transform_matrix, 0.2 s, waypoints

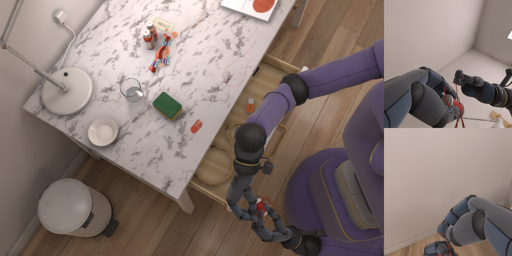R 568 14 1043, -31 74 -59, 95 25 -19, 0, tips 17 40 104, 26 39 106, 7 39 106. L 533 7 977, 24 -89 38, -84 -39 -38, 9, tips 19 -26 105, 26 -50 106, 7 -51 106. Camera 675 90 1976, -2 -34 -94, -97 25 -7
right matrix: -0.005 0.951 -0.310 0.568 0.621 0.246 0.744 0.014 0.783 -0.189 -0.592 1.043; gripper: 0.000; thumb: 0.017 0.040 0.104; index: 0.026 0.039 0.106; middle: 0.007 0.039 0.106
left matrix: -0.490 -0.837 0.243 0.533 0.229 -0.393 -0.891 0.007 0.841 -0.381 0.384 0.977; gripper: 0.009; thumb: 0.019 -0.026 0.105; index: 0.026 -0.050 0.106; middle: 0.007 -0.051 0.106

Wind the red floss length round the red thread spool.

right matrix: 0.006 0.910 -0.415 0.598 0.560 0.341 0.755 0.011 0.828 -0.237 -0.508 1.022; thumb: 0.023 0.074 0.081; index: 0.026 0.015 0.087; middle: 0.007 0.025 0.097
left matrix: -0.491 -0.837 0.242 0.533 0.227 -0.391 -0.892 0.007 0.841 -0.382 0.382 0.977; gripper: 0.000; thumb: 0.018 -0.039 0.101; index: 0.026 -0.041 0.102; middle: 0.007 -0.045 0.104
